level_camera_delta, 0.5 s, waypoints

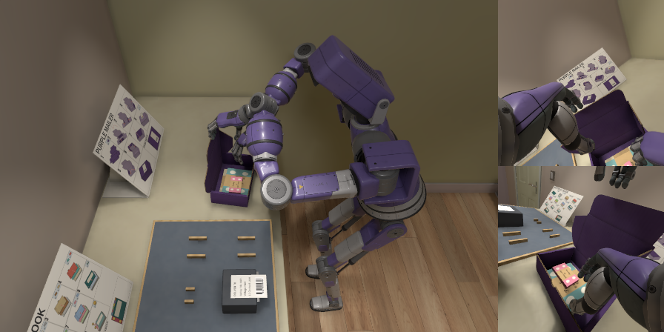R 6 1103 1040, 2 95 -30, -90 -11 -43, 45, tips 15 17 124, 21 77 125, 4 77 125, -13 77 122. L -76 906 976, -15 98 9, 98 17 -14, 66, tips 15 -6 124, 21 -87 125, 4 -87 125, -12 -87 122. Base. Camera 2048, 1 74 67, 100 -1 0

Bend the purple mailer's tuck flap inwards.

R476548493531488505500t500500500i500500500m500500500r500500500 L501500500500500499499t500500500i500500500m500500500r500500500 B500500500
